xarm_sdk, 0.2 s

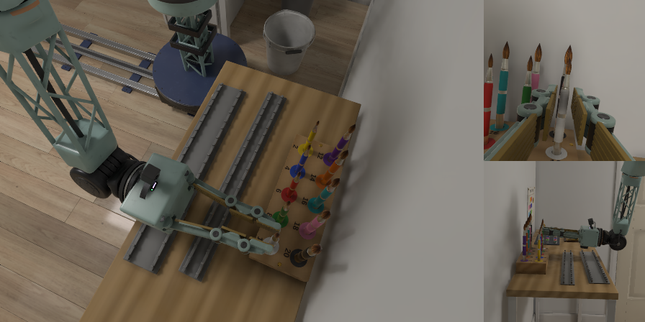R 799 597 933, 2 100 9, 100 -2 0, 24. Camera 882 596 1427, -36 -15 -92, -37 93 -1
arm.set_servo_cartesian([799.1, 597.1, 932.5, 2.6, -85.0, -93.7])
arm.set_gripper_position(114)

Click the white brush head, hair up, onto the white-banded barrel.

arm.set_servo_cartesian([798.7, 594.9, 932.5, 2.5, -85.0, -93.7])
